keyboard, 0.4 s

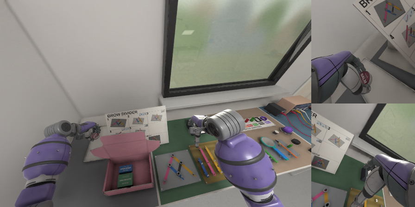R 180 424 291, 0 100 0, 3 0 100, 96, tips 15 -12 123, 21 106 124, 4 106 125, -13 107 122. L -376 564 372, 1 100 1, -20 1 -98, 40, tips 15 -19 124, 21 -74 125, 4 -74 125, -12 -69 122. Base. Camera 634, 0 64 77, 100 0 0

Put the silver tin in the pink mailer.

L> d9 r26 s88 k1 e1 l2 x15
